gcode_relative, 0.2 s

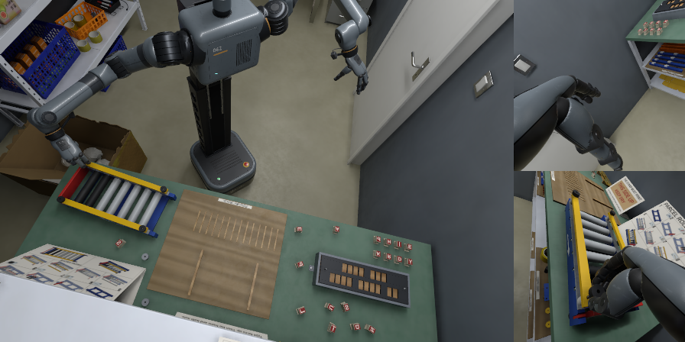R 69 -696 125, 0 1 -100, 100 9 0, 19, tips 16 28 124, 25 64 125, 6 63 125, -14 43 56. L 398 442 323, 0 0 -100, -90 -43 0, 96, tips 17 13 122, 29 -106 123, 6 -107 125, -18 -107 121. Base. Camera 855 -434 1178, -32 30 -90, 54 84 9

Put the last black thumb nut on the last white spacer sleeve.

T1 G91 G1 X0.3 Y-1.2 Z-6.8 A0.6 B-0.2 C0.3 S4.1
